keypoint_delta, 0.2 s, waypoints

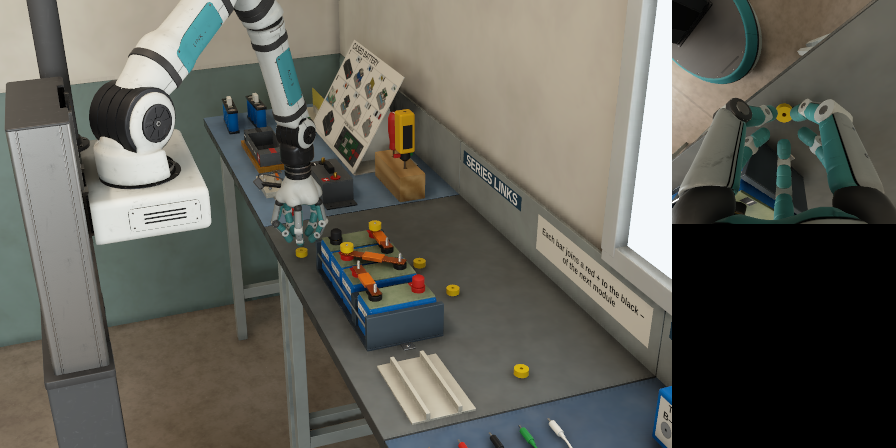R -111 952 1880, -1 100 0, 96 1 28, 37, tips 0 -26 146, 25 -8 146, 16 21 147, -15 21 147, -26 -8 147. Base. Camera 1858, -1 44 90, 100 3 0

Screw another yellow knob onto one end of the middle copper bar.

R500503500497500493502500506t500501500i500500500m500500500r500501500l500500500 B500500500
